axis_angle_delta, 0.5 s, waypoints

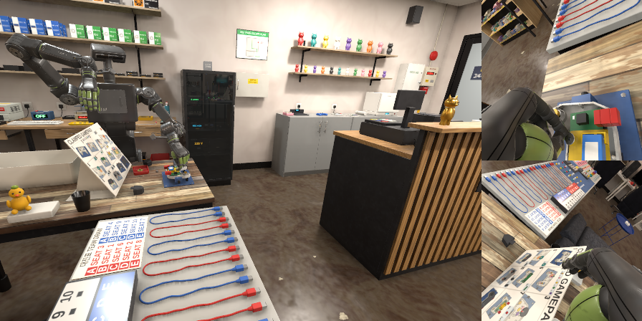R 426 -44 1106, 0 0 -100, 100 0 0, 96, tips 15 -12 123, 21 106 124, 4 106 125, -13 107 122, -28 104 102. L 599 314 803, 0 0 -100, -91 -42 0, 0, tips 11 -52 116, 17 -52 122, 7 -44 70, -10 -40 62, -21 -40 57. Base. Camera 1747 136 1244, -86 40 -32, 41 91 4

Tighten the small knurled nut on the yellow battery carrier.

right position: -0.3 -0.1 0.1; rotation: 0.45 -0.89 0.00 0.2
left position: -0.1 -0.8 0.0; rotation: 0.00 0.01 -1.00 54.8; gripper: 0.7; thumb: 0.4 2.1 0.9; index: -0.3 -1.4 0.5; middle: 0.0 0.1 0.4; ring: 0.0 0.0 0.2; little: 0.0 0.1 0.2
base: 0.0 0.0 -0.1
